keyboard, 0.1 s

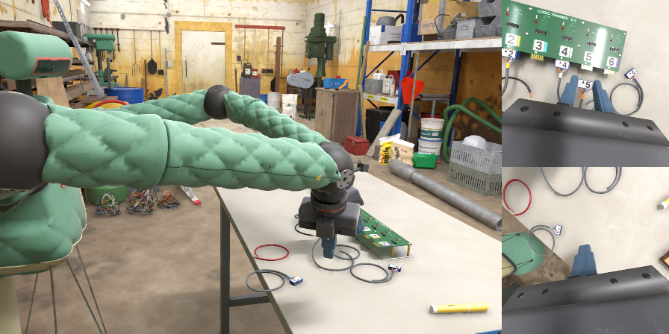R 170 380 792, 12 93 33, 93 1 -37, 0. L 298 427 1067, 43 90 10, 22 1 -98, 29. Camera 507, 0 25 97, 100 -2 0

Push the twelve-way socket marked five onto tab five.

R> d21 r3 s8 i2 e1 l1 L> d4 f7 w2 x29
